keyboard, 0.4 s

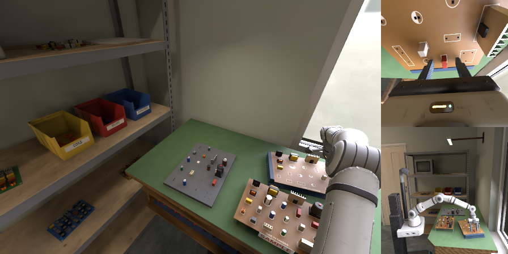R 675 605 539, 36 93 -12, 32 0 95, 55. Base. Camera 659, 0 54 84, 100 0 0

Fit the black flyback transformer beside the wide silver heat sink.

> r10 z4
